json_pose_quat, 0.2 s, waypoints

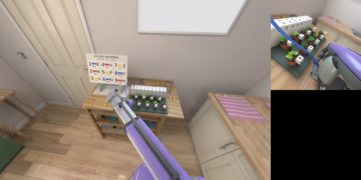R 506 413 1023, 27 12 -96, 35 -94 -2, 0, tips 18 36 104, 19 58 104, 7 32 71, -8 29 65, -17 31 56. Base. Head 18 43. Camera 34 199 1686, 70 23 -68, 31 -95 0
{"arm": {"position": [0.506, 0.413, 1.023], "rotation": [0.034, -0.973, -0.175, -0.143], "gripper": 0.000, "thumb": [0.018, 0.036, 0.104], "index": [0.019, 0.058, 0.104], "middle": [0.007, 0.032, 0.071], "ring": [-0.008, 0.029, 0.065], "little": [-0.017, 0.031, 0.056]}, "base": [0.000, 0.000, 0.000], "head": [0.320, 0.744]}

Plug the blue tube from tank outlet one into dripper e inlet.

{"arm": {"position": [0.508, 0.405, 1.039], "rotation": [0.087, -0.942, -0.155, -0.286], "gripper": 0.001, "thumb": [0.019, 0.049, 0.097], "index": [0.022, 0.044, 0.095], "middle": [0.007, 0.033, 0.069], "ring": [-0.008, 0.029, 0.063], "little": [-0.016, 0.031, 0.057]}}
